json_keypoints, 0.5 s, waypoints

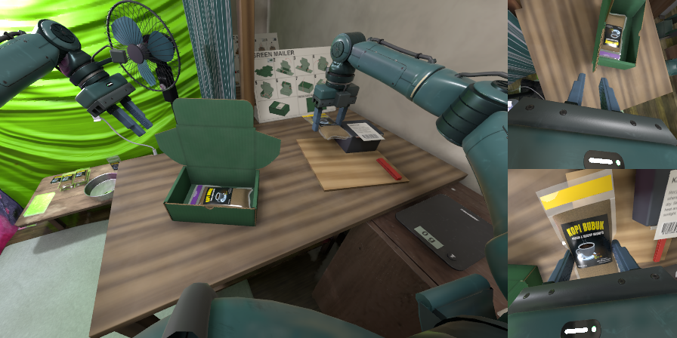R 581 -376 139, 0 -1 -100, -3 -100 1, 66. L 602 142 192, -18 -49 -85, -94 35 0, 26. Base. Head -14 41. Camera 111 -21 436, 73 -19 -66, -25 -97 0
{"right": {"points": [581.4, -375.5, 258.9, 582.6, -333.3, 138.6, 579.6, -419.2, 139.2]}, "left": {"points": [623.9, 201.1, 294.6, 580.6, 150.3, 192.3, 623.8, 134.0, 192.5]}, "base": [0.0, 0.0, 0.000], "head": [-0.251, 0.722]}

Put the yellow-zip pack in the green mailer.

{"right": {"points": [485.5, -310.0, 258.9, 470.4, -270.3, 139.0, 498.6, -350.1, 138.9]}, "left": {"points": [623.9, 200.5, 294.6, 581.0, 149.8, 192.0, 624.3, 133.7, 192.3]}, "base": [0.0, 0.1, 0.000], "head": [-0.244, 0.719]}
